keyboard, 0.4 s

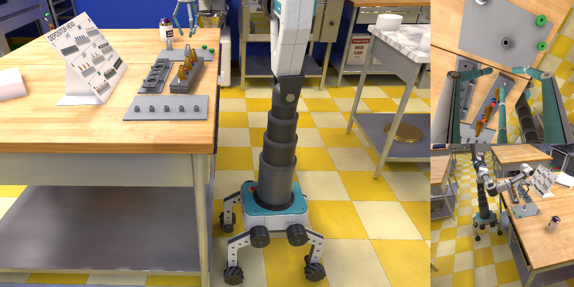R -140 396 1565, 0 100 -1, 98 0 -20, 52, tips 0 -32 200, 28 16 200, -28 17 200. Base. Camera 1438, -1 56 83, 100 2 0

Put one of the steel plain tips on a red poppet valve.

> a11 f39 w52
